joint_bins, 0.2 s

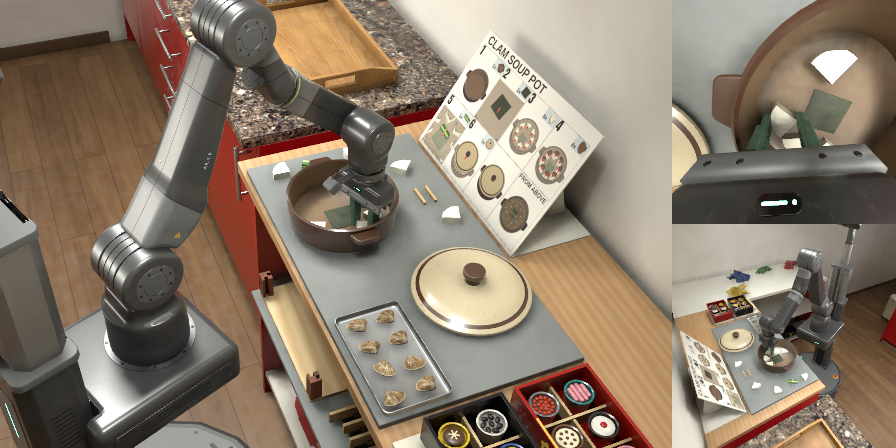R joints 3 38 93 0 49 -3, 520 -88 44, 0 0 -100, -1 100 0, 35. Torso joints 441. Base. Camera -408 -944 1179, 52 53 -67, 72 -69 2

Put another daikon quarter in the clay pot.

128 129 128 128 127 128 77 128 128 128 128
